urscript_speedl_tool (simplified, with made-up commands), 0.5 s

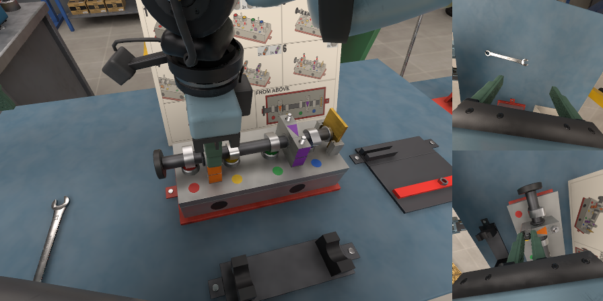R -19 245 194, 0 100 0, -19 0 98, 15. L -303 193 192, -1 100 -1, -22 1 98, 96. Base. Head 8 51. Camera 1231, 0 78 63, 100 0 0

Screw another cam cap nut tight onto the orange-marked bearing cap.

right: speedl(in_tool([0.001, 0.000, 0.000, 0.01, 0.01, -0.37]), a=5)
right: rq_move(207)
left: speedl(in_tool([0.000, 0.000, 0.000, 0.00, 0.00, 0.00]), a=5)
left: rq_move(33)
set_base([0.000, 0.000, 0.000])
set_head([0.00, 0.00])
